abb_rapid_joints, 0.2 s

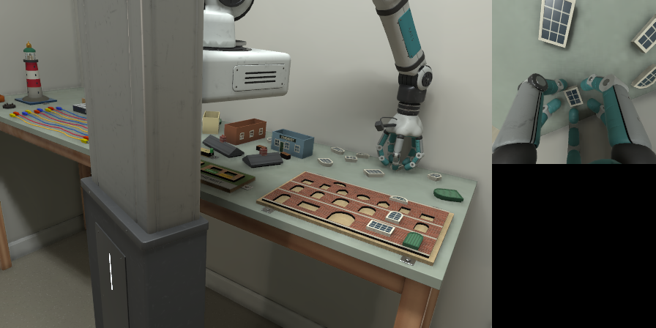R joints 8 65 75 0 40 -29, 682 -85 872, 0 0 -100, 93 36 0, 47, tips 0 -31 147, 30 -10 146, 19 26 146, -19 25 146, -30 -10 146. Torso joints 829. Base. Camera -372 -625 1244, 61 71 -35, 77 -63 6
MoveAbsJ [7.8,65.0,75.2,0.0,39.6,-28.8], vmax, fine, tool0;
g_MoveTo 46.9;
Set_thumb [0.0,-31.5,146.7];
Set_index [29.6,-9.7,146.0];
Set_middle [18.7,25.6,146.1];
Set_ring [-18.6,25.0,146.4];
Set_little [-30.0,-9.7,146.1];
Set_torso [829.2];
Set_base [0.0,0.0,0.0];

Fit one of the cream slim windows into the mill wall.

MoveAbsJ [7.8,65.5,74.9,0.0,39.3,-28.9], vmax, fine, tool0;
g_MoveTo 38.8;
Set_thumb [0.0,-26.3,146.7];
Set_index [26.6,-8.7,146.0];
Set_middle [16.7,22.6,146.1];
Set_ring [-15.6,22.0,146.4];
Set_little [-26.0,-8.7,146.1];
